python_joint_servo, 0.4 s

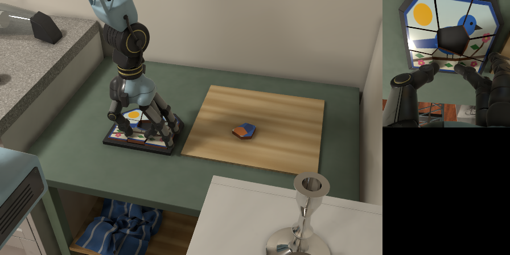R joints 0 44 -10 122 24 17 53, 575 -84 824, -3 0 -100, 11 -99 0, 30, tips 0 -26 176, 30 95 176, 0 27 178, -30 95 176. Torso joints 566. Camera -246 -537 1587, 73 27 -63, 32 -95 -3
arm.servo_j([0.004, 0.771, -0.180, 2.136, 0.421, 0.295, 0.919])
arm.gripper.move(0.030)
arm.move_thumb(0.000, -0.026, 0.176)
arm.move_index(0.030, 0.095, 0.176)
arm.move_middle(0.000, 0.027, 0.178)
arm.move_ring(-0.030, 0.095, 0.176)
torso.move(0.566)

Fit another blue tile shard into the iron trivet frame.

arm.servo_j([0.008, 0.773, -0.175, 2.142, 0.423, 0.286, 0.916])
arm.gripper.move(0.015)
arm.move_thumb(0.000, -0.022, 0.175)
arm.move_index(0.030, 0.102, 0.172)
arm.move_middle(0.000, 0.020, 0.176)
arm.move_ring(-0.030, 0.102, 0.172)
